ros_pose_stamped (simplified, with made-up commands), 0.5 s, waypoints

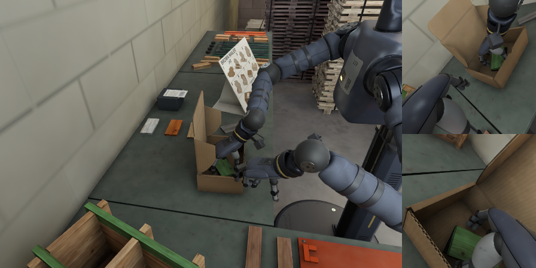R 515 176 846, 1 -3 -100, 93 36 0, 69, tips 15 4 124, 24 88 125, 6 89 125, -10 40 66, -22 39 60. L 408 362 961, 9 -5 -99, -88 47 -10, 96, tips 15 12 123, 24 -106 124, 7 -106 125, -10 -40 66, -21 -39 59. Base. Camera 454 913 1528, 16 -80 -58, -99 -17 -4
right_pose: {position: {x: 0.5150, y: 0.1760, z: 0.8460}, orientation: {x: 0.564, y: 0.825, z: -0.011, w: 0.012}}
right_gripper: {position: 0.0691}
right_thumb: {thumb_x: 0.0147, thumb_y: 0.0044, thumb_z: 0.1243}
right_index: {index_x: 0.0235, index_y: 0.0883, index_z: 0.1253}
right_middle: {middle_x: 0.0061, middle_y: 0.0888, middle_z: 0.1255}
right_ring: {ring_x: -0.0102, ring_y: 0.0403, ring_z: 0.0657}
right_little: {little_x: -0.0218, little_y: 0.0387, little_z: 0.0599}
left_pose: {position: {x: 0.4080, y: 0.3620, z: 0.9614}, orientation: {x: -0.513, y: 0.857, z: -0.043, w: 0.027}}
left_gripper: {position: 0.0960}
left_thumb: {thumb_x: 0.0149, thumb_y: 0.0123, thumb_z: 0.1229}
left_index: {index_x: 0.0240, index_y: -0.1059, index_z: 0.1242}
left_middle: {middle_x: 0.0066, middle_y: -0.1065, middle_z: 0.1252}
left_ring: {ring_x: -0.0100, ring_y: -0.0404, ring_z: 0.0663}
left_little: {little_x: -0.0213, little_y: -0.0395, little_z: 0.0592}
base: {forward: 0.0000, left: 0.0000, turn_left: 0.000}

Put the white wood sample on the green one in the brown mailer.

right_pose: {position: {x: 0.5136, y: 0.1530, z: 0.9062}, orientation: {x: 0.565, y: 0.825, z: -0.011, w: 0.013}}
right_gripper: {position: 0.0794}
right_thumb: {thumb_x: 0.0147, thumb_y: -0.0006, thumb_z: 0.1243}
right_index: {index_x: 0.0235, index_y: 0.0943, index_z: 0.1253}
right_middle: {middle_x: 0.0061, middle_y: 0.0938, middle_z: 0.1255}
right_ring: {ring_x: -0.0103, ring_y: 0.0408, ring_z: 0.0655}
right_little: {little_x: -0.0216, little_y: 0.0388, little_z: 0.0600}
left_pose: {position: {x: 0.4079, y: 0.3619, z: 0.9613}, orientation: {x: -0.513, y: 0.857, z: -0.043, w: 0.027}}
left_thumb: {thumb_x: 0.0147, thumb_y: 0.0123, thumb_z: 0.1233}
left_index: {index_x: 0.0239, index_y: -0.1060, index_z: 0.1245}
left_ring: {ring_x: -0.0100, ring_y: -0.0406, ring_z: 0.0662}
left_little: {little_x: -0.0216, little_y: -0.0395, little_z: 0.0583}
